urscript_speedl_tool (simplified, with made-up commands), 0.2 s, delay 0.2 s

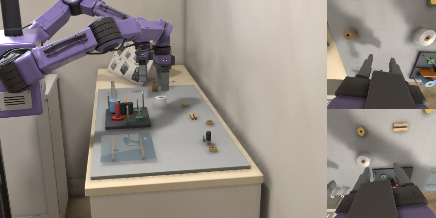R -13 449 1620, 0 100 -1, 25 -1 -97, 68. L -96 467 1821, 0 100 -1, -3 -1 -100, 49. Base. Camera 574, -1 32 95, 100 2 0

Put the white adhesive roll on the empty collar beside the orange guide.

right: speedl(in_tool([0.002, -0.039, 0.083, 0.00, 0.00, 0.00]), a=5)
right: rq_move(72)
left: speedl(in_tool([0.057, -0.148, 0.039, 0.00, 0.02, -0.03]), a=5)
left: rq_move(123)
set_base([0.000, 0.000, 0.00])
